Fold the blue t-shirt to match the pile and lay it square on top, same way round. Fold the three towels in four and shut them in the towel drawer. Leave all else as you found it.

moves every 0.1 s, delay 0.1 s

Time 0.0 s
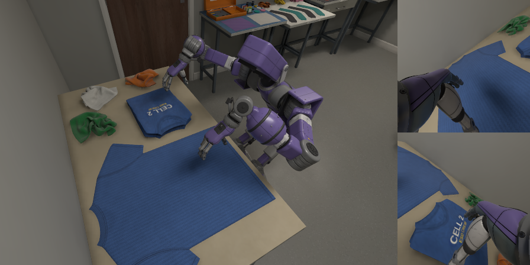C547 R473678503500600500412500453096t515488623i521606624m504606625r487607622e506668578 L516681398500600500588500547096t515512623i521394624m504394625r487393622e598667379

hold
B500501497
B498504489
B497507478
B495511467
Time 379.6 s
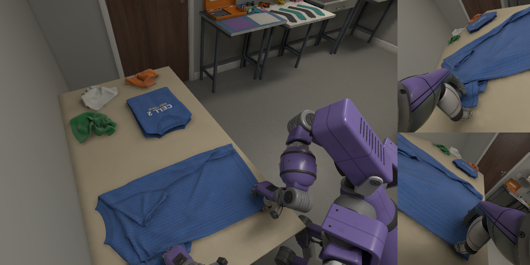C547 R564715357499600503455497589038t514520624i521573625m504573625r487574622e601650401 L487713300498600502567502426036t515479624i521428625m504428625r488427621e565670241

R499505501 L499511501
R500505500 L500511500
R500505500 L500510500
R500505500 L500508500
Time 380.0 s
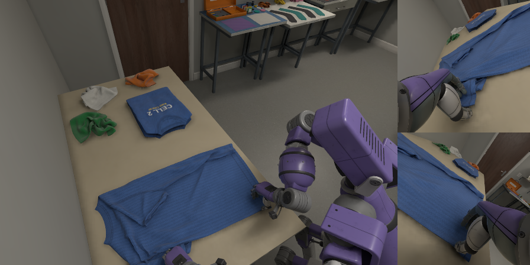C547 R564717358499600503455497589038t514520624i521573625m504573625r487574622e601651402 L487717301498600502567502426036t515479624i521428625m504428625r488427621e565670242

R500504500 L500506500
R500503500 L500504500
L500503500
hold
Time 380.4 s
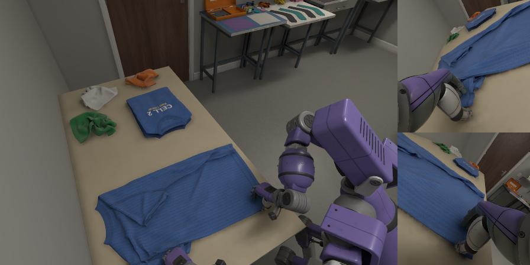C547 R564719358499600503455497589038t515520624i521573625m504573625r487574622e600652401 L487720301498600502567503426036t515479624i521428625m504428625r488427621e565670242

hold
Lt500497500i500503500m500502500r500502500
Lt500494499m500501500r500506500
Lt501483496i500509498m500504499r500506500
Lt500497500i500502500m500501500r500503500
Lt501488497i500508498m500504499r500503500
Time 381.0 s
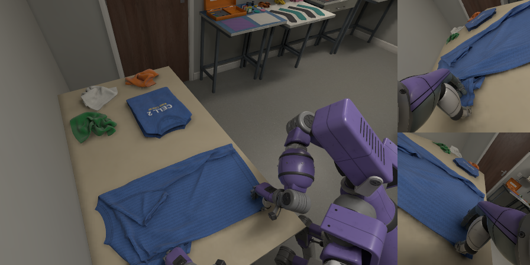C547 R564719358499600503455497589038t515520624i521573625m504573625r487574622e600652401 L487720301498600502567503426025t515471623i521432625m504430625r488432621e565670242

Lt502478492i500514496m500508498r500503500
Lt504469485i499519493m500511496r500504500
Lt503477489i499514495m500510497r500504500
Li499515495m500507499r500504500
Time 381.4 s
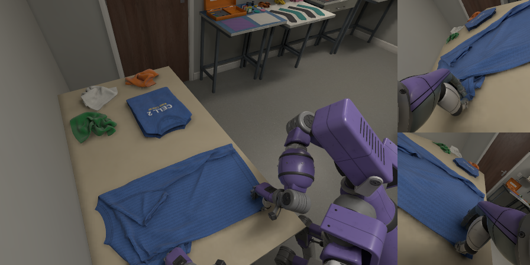C547 R564719358499600503455497589038t515520624i521573625m504573625r487574622e600652401 L487720301498600502567502426002t516456619i521442623m504436623r488435621e565670242

Lt503482491r500504500
Lt504481489i500518493m501507498r500504500
Lt504480489i500519492m501507498r500504500
Lt504480489i500520492m501507498r500503500
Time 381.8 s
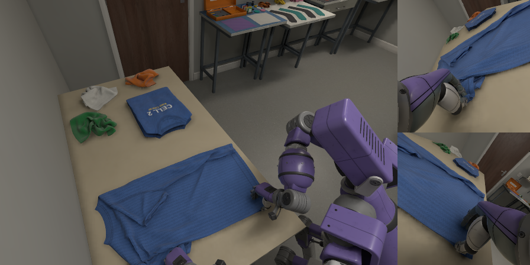C547 R564719358499600503455497589038t515520624i521573625m504573625r487574622e600652401 L487720301498600502567502426000t516452618i520441624m504442623r488441621e565670242

Lt504480489r500503500
Lt504479489i500522491m500508497
Lr500502500
Lt503478488r500502500
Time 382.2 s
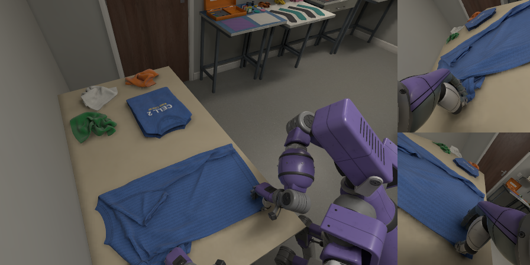C547 R564719358499600503455497589038t515520624i521573625m504573625r487574622e600652401 L487720301498600502567502426000t517451619i521441625m505444623r488444622e565670242

Lt503478488i497523490m501507497r500502500
Lr500502500
Li498524489
Lt504478487i502526489m500507497
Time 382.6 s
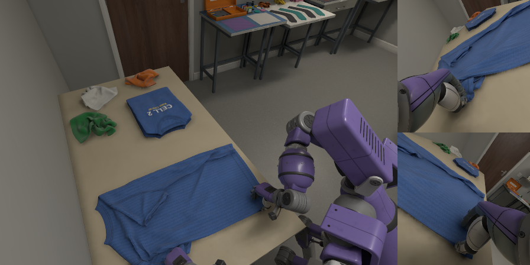C547 R564719358499600503455497589038t515520624i521573625m504573625r487574622e600652401 L487720301498600502567502426000t516450619i518439626m504446623r488447622e565670242

Lr500501500
hold
Li500527488r500501500
Lt503478487i501527488
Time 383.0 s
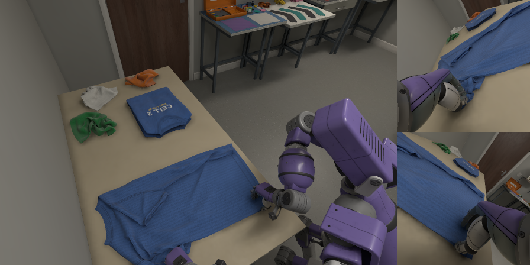C547 R564719358499600503455497589038t515520624i521573625m504573625r487574622e600652401 L487720301498600502567503426000t517449619i519439626m504448622r488448622e565670242

Lt502477487m501506498
Lr500501500
Lt502477486i498527488
Lt502476485i498528488m500506497r500501500
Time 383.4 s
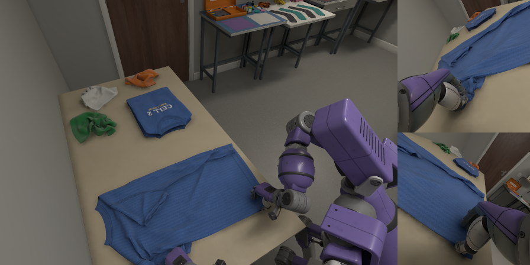C547 R564719358499600503455497589038t515520624i521573625m504573625r487574622e600652401 L487720301498600502567503426000t518449620i521439627m504450623r488449622e565670242

R500501500
Lr500501500
R500502500 Lt501475485
R500502500
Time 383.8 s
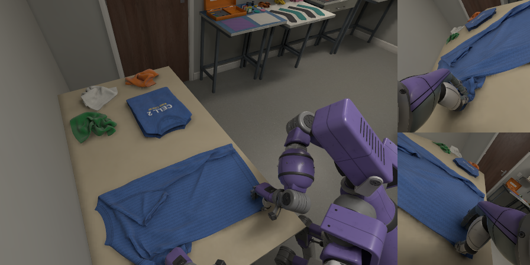C547 R564719358499600503455497589038t515520624i521573625m504573625r487574622e600652401 L486720301498600502567503426000t519450620i523440627m504451622r488450622e565670242

R500502500
R500502500
hold
R499502500t500502500m500499500r501498500 Li496528487
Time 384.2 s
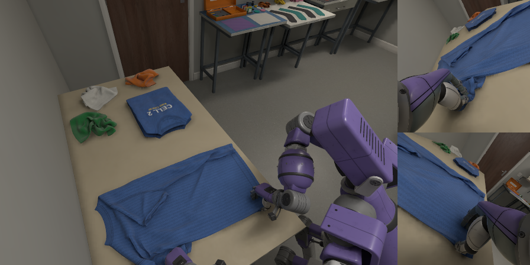C547 R564720358499600503455497589038t515520624i521573625m504573625r487574622e600652401 L487720301498600502567503426000t519449620i523440627m504451622r488451622e565670242

R499502501t501506499i500498500r501495500
R499502502t502515497i500493499m500496499
Rt503526493i500486497m500493498r500497500
R499501502t504534487i499480494m500489497r500498500
R499501502t503526488i499483494m500490497r500496500
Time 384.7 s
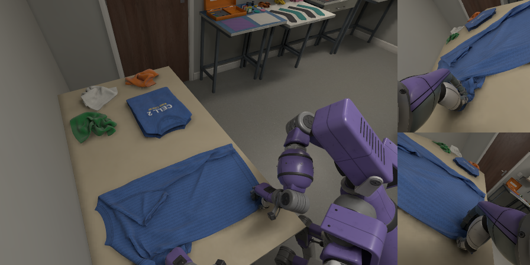C547 R564720358499600503455497589018t516535621i521566624m504569624r488569622e600653402 L487720301498600502567503426000t518449620i521440627m504451622r488451621e565670242

R498501503t501514494i500489497m500492498r500494500
R498501503t501511495i500489497m501494499
R498501502t501510496i500489497r500496500
R499502502t501512495i499488496m500494499r500496500
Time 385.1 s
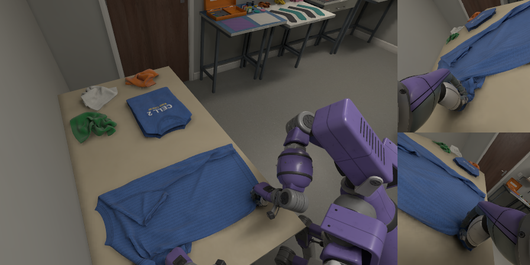C547 R563720359499600503455497589000t517547618i521560623m504561623r488563622e600653403 L487720301498600502567503426000t518449620i521440627m504451622r488451621e565670242

R499502502t501511496m500495499
R499502503t501515493i499486495m500493498r500497500
R498502503i500485495
R498502503t502520489i500482493m500492497r500498500
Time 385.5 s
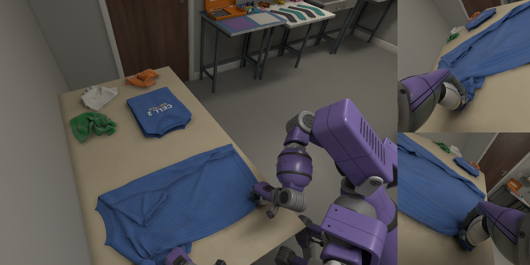C547 R563720360499600503455497589000t517547619i520560624m504560624r488559622e600653403 L487720301498600502567503426000t518449620i521440627m504451622r488451621e565670242

R498502503t502521489i500481493m500491497
R498501503t502522488
R499501503i498481492m501491496r500498500
R498502503t502523487i497480491m501491496
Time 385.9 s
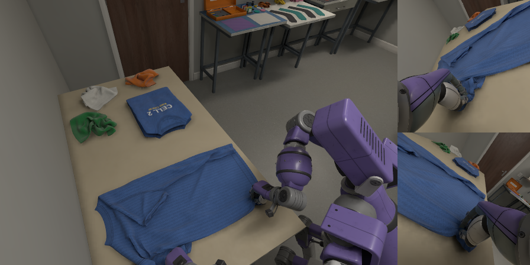C547 R562720361499600503455497589000t518547619i523559625m504558624r488557622e601653404 L487720301498600502567503426000t518449620i521440627m504451622r488451621e565670242

R498502503m501491496r500498499
Rt502523487
R499501501i495481492
Rt503523487m500491496r500499500
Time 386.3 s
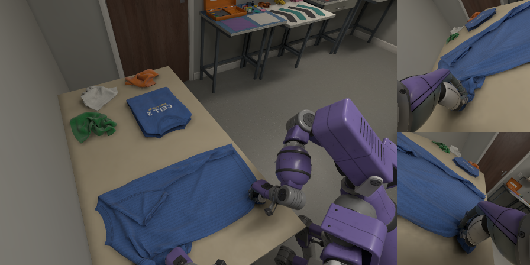C547 R562720362499600503455497589000t517548619i525558624m504557624r488555621e601653404 L487720301498600502567503426000t518449620i521440627m504451622r488451621e565670242

R500502501i496481491
Ri499479491
Rt505523487m501490496
R500501500
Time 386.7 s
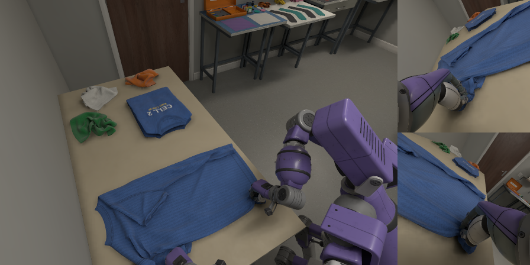C547 R562720362499600503455497589000t515548619i522559625m504557624r488554621e601652405 L487720301498600502567503426000t518449620i521440627m504451622r488451621e565670242

Rt504524487r500499500
Rm501490496
hold
Ri494480491m500489495r500499500
R499500500t503524486 L499498500
R499499500e499506503 L499495500
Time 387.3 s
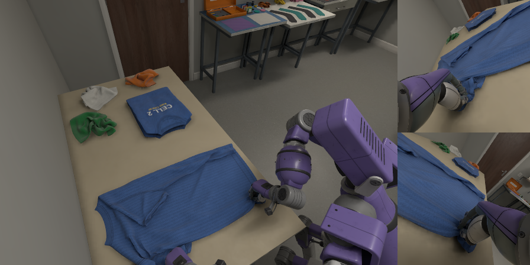C547 R562720362499600503455497589000t516549620i525557625m504557625r488553621e601652405 L487720301498600502567503426000t518449620i521440627m504451622r488451621e565670242

R499496501t505525485i498478490 L499490500
R498493502m502489495r500499500 L499486500
R497491503 L498480499
R497490504 L497477499
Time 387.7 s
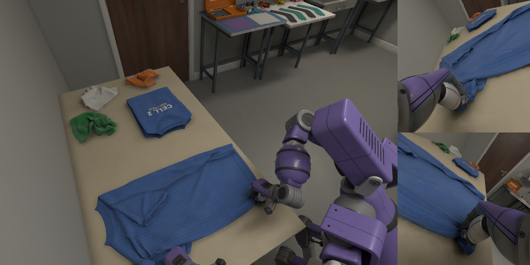C547 R561718363499600503455497589000t513549620i519558625m503557625r488552621e601653406 L486716301498600502567502426000t518449620i521440627m504451622r488451622e565670242

R497490505 L496475500501499500500
R498490506 L495475502501499501500
R497491505 L494475503
R497493505 L493476504
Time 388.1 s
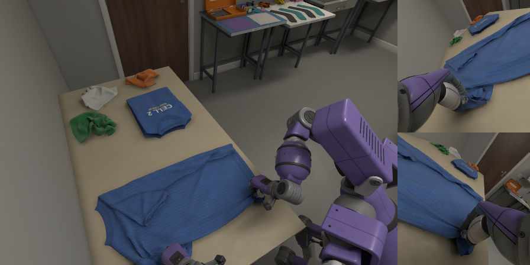C547 R560714365499600503455497590000t513549620i519558625m503557625r488552621e602651407 L485706301498600503568504427000t518449620i521440627m504451622r488451622e563671243

R497494505 L493479505501499500500
R498495505 L493482504
R498496504 L494486504
L495490503500500501500
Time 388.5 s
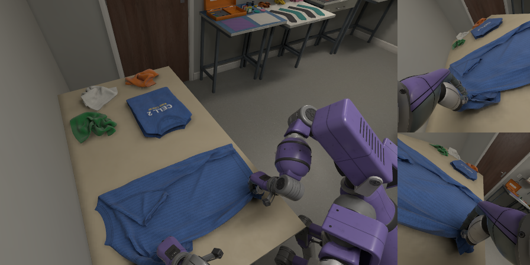C547 R559712366499600503455497589000t513549620i519558625m503557625r488552621e603650408 L482698302497600503568504427000t518449620i521440627m504451622r488451622e559672246

R499499501 L497494502
hold
hold
hold
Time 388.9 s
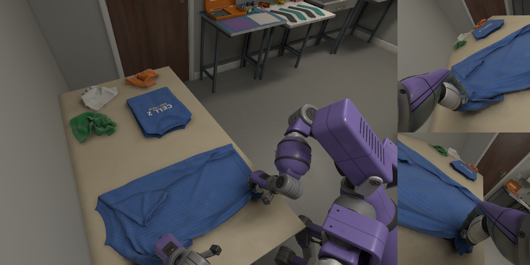C547 R559711367499600503455497589000t513549620i519558625m503557625r488552621e604650409 L481695303497600504569505427000t518449620i521440627m504451622r488451622e557672247

hold
hold
hold
hold
hold
hold
hold
hold
hold
hold
hold
Rm501488495
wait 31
R500499501 L499496501
R499498501 L497492503501499500500
R499496502 L495486506501499501500
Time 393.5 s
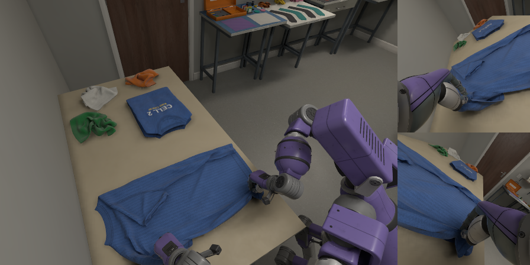C547 R559711367499600503455497589000t513548620i519558625m503557625r488552621e604650409 L480694304497600504569505427000t518449620i521440627m504451622r488451622e557673248

R499495503 L493482507501499502500
R498493504 L490477510502499502500
R498493505 L488474513502498502500
R498493505 L487474515502497502500
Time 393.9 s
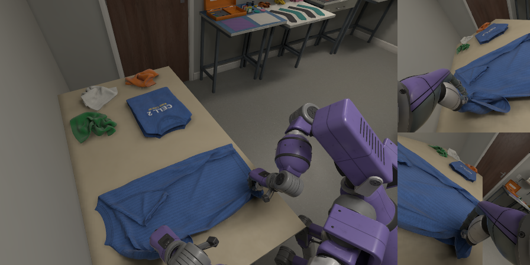C547 R558709369499600503455497589000t513548620i519558625m503557625r488552621e604649410 L477686307495600506570508429000t518449620i521440627m504451622r488451622e552674252

R498493506 L487475517502497503500e481499522
R497493506 L485477518502498503500e482496522
R497494506 L483480520503497503500
R496495507 L481485523503497503500
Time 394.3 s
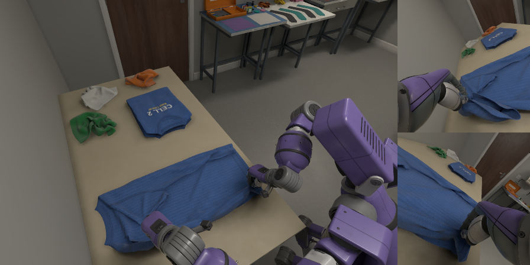C547 R557706371499600503455497589000t513548620i519558625m503557625r488552621e606647411 L471676314491599509572513431000t518449620i521439627m504451622r488451622e544674261

R496496508 L481491525503497504500
R496499508501500501500 L481499525503496505500
R496501507503499502500 L482506525503495505500
R496501507503499502500 L482513525503495505500
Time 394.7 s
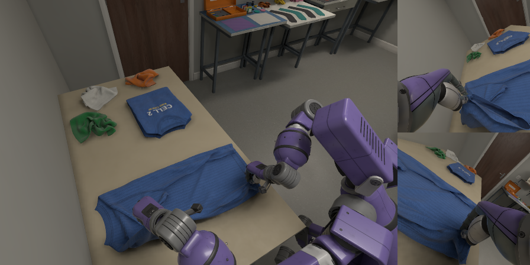C547 R555705374498600503455496589000t513548620i519558625m503557625r488552621e607647413 L463673324485598513574519436000t518449620i521439627m504451622r488451622e539673270

R496502507503499501500 L484517524504496505500
R497502507503499501500 L485519523504496505500
R497503506503499502500 L485520521503496504500
R497503506503499502500 L485521521503496504500e497506506
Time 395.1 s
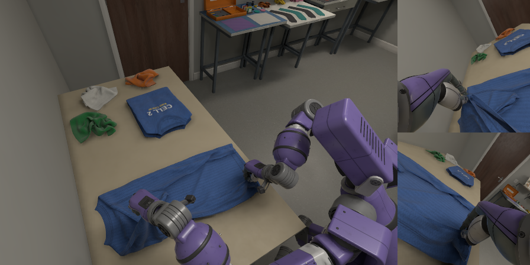C547 R554705377496600508454491588000t513548620i519558625m503557625r488552621e607647413 L456680334479596516577527442000t518449620i521439627m504451622r488451622e537677274

R496504506503499502500i501477490 L486522521503496504500
R497503506503500501500t507526485e499505502 L486522522503496504500
R497503506503500501500e498508503 L486521522503497504500
R496504507503500502500i499477489r500499500e498509504 L486522521503497504500
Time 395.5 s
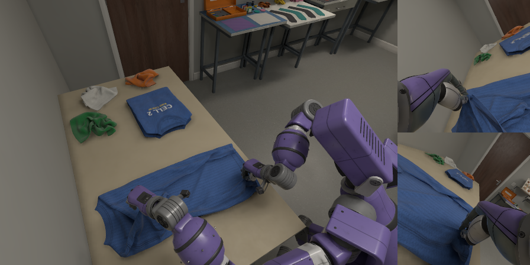C547 R552707380494599512454487588000t514548621i520557626m503556625r488552621e607647414 L450689343473594519578533447000t518449620i521439627m504451622r488451622e535680277

R496506506503499502500t506527484m502488494e498508503 L487521521503496505500
R497507506503500502500e498509503 L487523522502496505500
R497507506504500502500 L487523522502496505500
R497507507504500502500 L487523521502497504500
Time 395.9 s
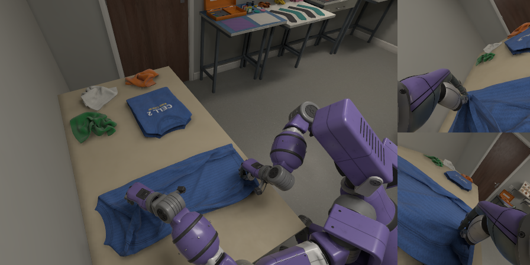C547 R551709382492598516453482587000t515548621i523557626m505556625r488551621e606651415 L445696351467592520579539452000t518449620i521439627m504451622r488451622e534684283

R497508506504500502500e497508500 L488523520503497504500
R497508505503500502500e497511502 L490521517502497504500
R497507504502500502500e497513503 L492518515502497503500
R498505503502500501500 L494513511501498503500
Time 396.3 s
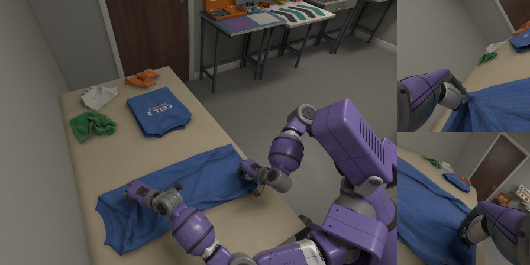C547 R549712385489597521454476586000t515548621i523557626m505556625r488551621e605654415 L440707360461589522578545457000t518449620i521439627m504451622r488451622e532689289

R499503503 L495509507
L497507504500499501500
hold
R500500500
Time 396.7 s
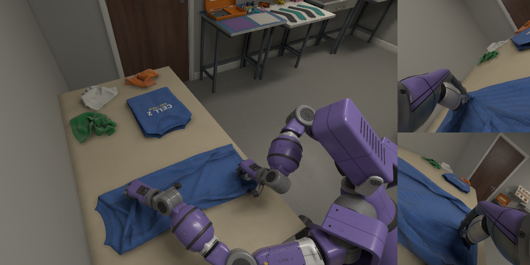C547 R549713386488597522454475585000t515548621i523557626m505556625r488551621e605656416 L438710363459588522578547459000t518449620i521439627m504451622r488451622e532691293

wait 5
R500501501501500501500e499505501
R499501502e499508503 L500501501501500500500
R499502504501500501500e499508503 L499503502501500501500
R498502505502500501500e500508503 L499504502
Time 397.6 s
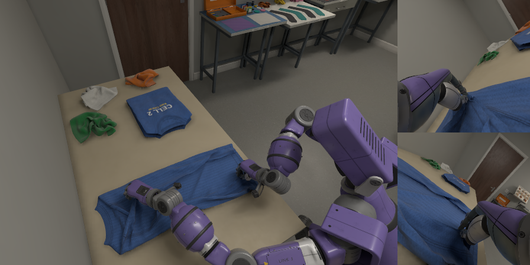C547 R549714386487596523454474585000t515548621i523557626m505556625r488551621e604658416 L438710363458588522578547459000t518449620i521439627m504451622r488451622e532691293

R498503506503500501500e500506503 L499506503
R497503507503500502500e500505502 L498506503501500501500
R497505507503500502500e501505504 L498509503
R498504507503500501500e500508503 L498506503501500501500
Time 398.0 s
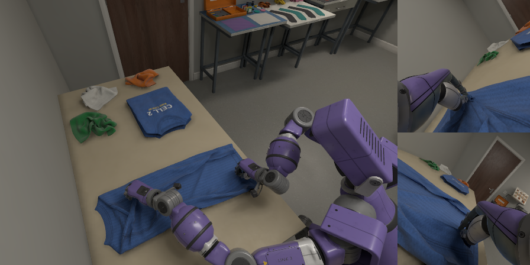C547 R548715389486595526455470584000t515548621i523557626m505556625r488551621e604661417 L437712364457588523578548459000t518449620i521439627m504451622r488451622e532692294

R498503506502500501500e501508505 L499506503500500501500
R498503506502500501500e500508503 L498505502500500501500
R498502504502500501500e500505502 L498503502
R499502503 L499502501501500501500
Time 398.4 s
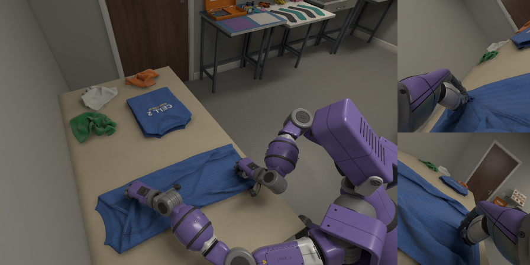C547 R547716391484594529455467583000t515548621i523557626m505556625r488551621e605664419 L437714365456587523577549460000t518449620i521439627m504451622r488451622e532693295

L500501501
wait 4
Lt502479487i498527488m501504498
Lt500491496i499519493m501500500r500497500
Rt504524487i497479491m500489495 Lt498508502i499507497m500493502r500493500
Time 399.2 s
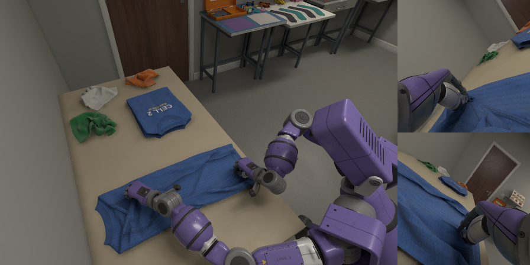C547 R547716392484594530456466583000t515548621i523557626m505556625r488551621e605664419 L436715365456586524577551460000t518449620i522439627m504451622r488450622e532694295

Rt502511495i498487495m499494497r499503500 Lt497514504i499504498m500492503r500492500
Rt501495502i499497499m499499499r500506500 Lt496516504m500492503
Rt501489503i500500499m500501500r500506500 Lt497513503i499503499m500495502
Rt501488504 Lt499504501i499500500m500499500
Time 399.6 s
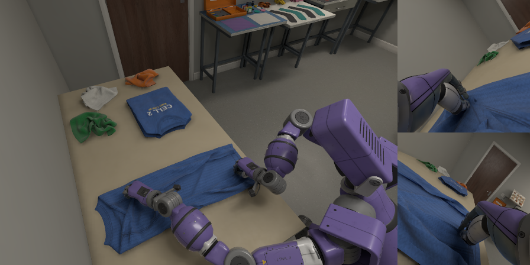C547 R547716392484594530456466583000t514545622i522557626m504557625r488555621e605664419 L436715365455586524577551460006t515464624i521443625m504443625r488442621e532694295

Rt501490502i499500500 Lt500499500i500499500
Ri500503501m500503500r500504500 Lt500500499i501496500m500498499r500497500
Rt500498500
R500500501 Lm500498500
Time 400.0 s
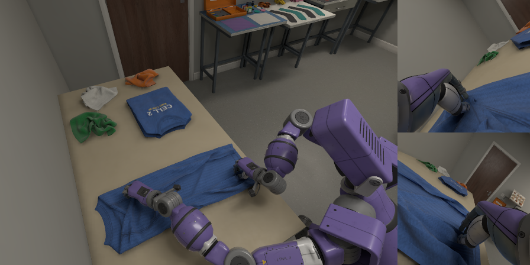C547 R547716392484594530456466583009t515534625i521558625m504558625r488558621e605664419 L436715365455586524577551460008t515465624i521442625m504442625r488441621e532694295

Ri500501500 Lt500501500
Rt500498500i500504500m500503500r500503500 Lt500503500i500497500m500497500r500497500
R499499500 L500500501m500497500
hold
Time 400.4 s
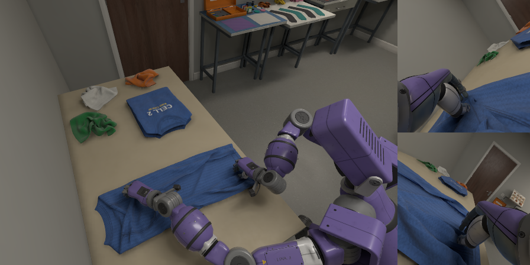C547 R547716393484594530456466583014t515532625i521562626m504561625r488562621e605664419 L436715365455586524577551460015t515468624i521438625m504438625r488438622e532694295

Rm500501500
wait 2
R500500501t500497500i500502500m500503500r500503500 Lt500504500i500497500m500497500r500496500
hold
R500500501t500496500i500503500m500504500r500504500 L499499501t501506500i500494500m500494500r500494500
R499499501t500496500i500504500m500504500r500504500
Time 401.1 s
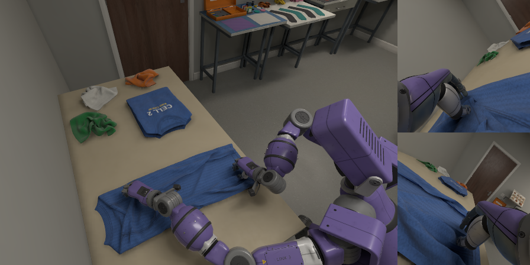C547 R546716393484594530456466583019t515530625i521564626m504564625r488565621e605664419 L436715366455586524577551460021t514471624i521435625m504435625r488434622e532694295

R499497502t500496500 L499496502t500505500i500495500m500495500r500496500
R498493503t500496500i500504500m500504500r500504500 L500491501i500496500m500496500r500497500
R498488504 L501484502t500505500i500495500m500495500r500495500
R497482506t500496500i500504500m500504500r500504500 L502478502t500505500i500496500m500496500r500495500
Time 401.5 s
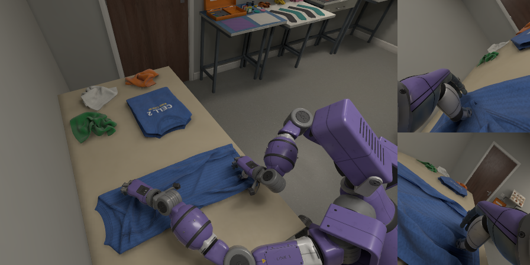C547 R546715394484594530456466583029t515525625i521569626m504569625r488570621e605663420 L436713366456586524576551460034t515478624i521429625m504428625r488428622e532693296

R497479508499498500500 L504475502498501497500t500505500i500496500m500496500r500495500
R497476511497494498500t500495500i500504500m500504500r500504500 L506473501495503493500
R498477514496491497500e520474516 L510475497494505491500t500503500i500497500m500497500r500498500
R499478516495491497500t500496500i500504500m500503500r500503500 L513476493494506490500e498478500
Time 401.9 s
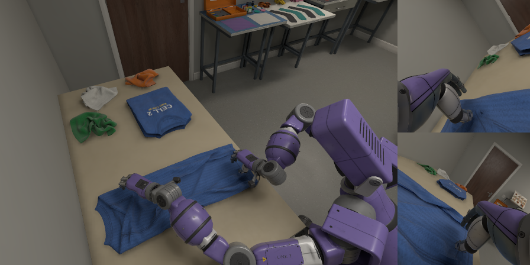C547 R545708396484594529454466582037t515521625i521573626m504573625r488574621e608659423 L437705367458588523577548459044t515483624i521424625m504424625r488423622e531689298

R500481516495492497500m500503500r500502500 L516481488494505490500m500498500r500498500
R501483518495492497500t500497500i500503500r500502500 L518481486494505491500r500499500
R502485519496493497500t500497500i500503500m500503500r500503500 L519486486494504492500t500501500i499499500m500499500r500499500
R502485518497494498500 L519486485495504493500r500499500
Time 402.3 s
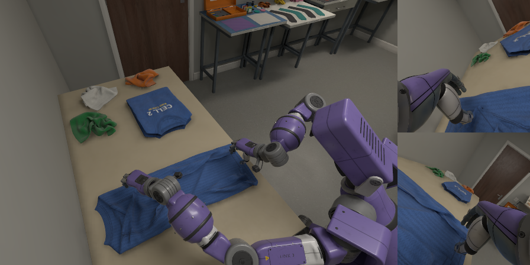C547 R545699403485597520441475577046t515517625i521577626m504578625r488578621e617651430 L444696362473595517579532448048t515485624i522422625m504421625r488421622e530681296

R501487516497494498500t500498500m500502500r500502500 L518488486496503493500t500502500i500498500m500499500
R501490514497495498500 L516491487497503494500
R501492511498497499500i500501500 L512494491497502495500
R501494509499498499500 L508495492498502497500
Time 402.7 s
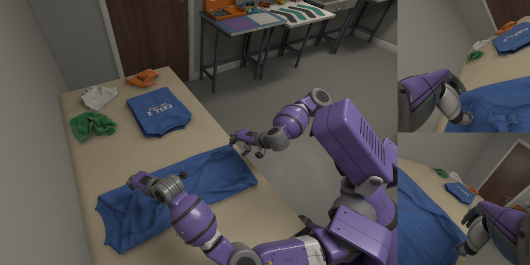C547 R545694410487598514434481573051t515514625i521579626m504580625r488580621e624650436 L452691357483598512579521443051t515486624i521420625m504420625r488420622e531678292

R501497505 L505497495499501498500
L502499497
R500500500 L501500500
hold
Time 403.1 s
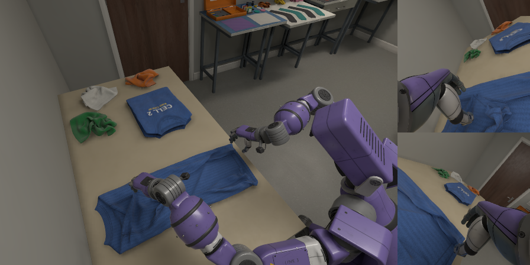C547 R546692412488598513433482572051t515514625i522580626m504580625r488580621e626650438 L455690354486598511579518441052t515487624i521420625m504420625r488420622e531678291

hold
R501500504499499500500 L504500504
R502499509 L509500509
R505499514 L516500514499501499500
R506499518500499499500 L521500519
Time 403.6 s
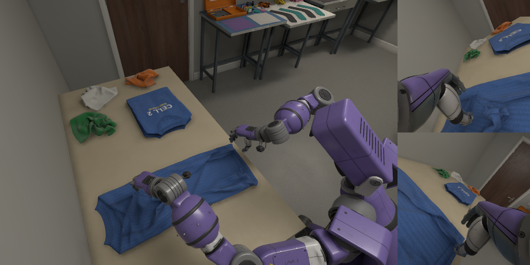C547 R546692413488599512432483571051t515514625i522580626m504580625r488580621e627650439 L456690356486598511579518441052t515487624i521420625m504420625r488420622e531678290

R507499524499498499500 L528500525499501499500e500500501
R508499529499498499500 L532500529499501499500t500499500i500501500e499499504
R509498530499498499500 L534499530499502499500e499500506
R509498529i500499500m500499500 L534500530499502498500e498500510
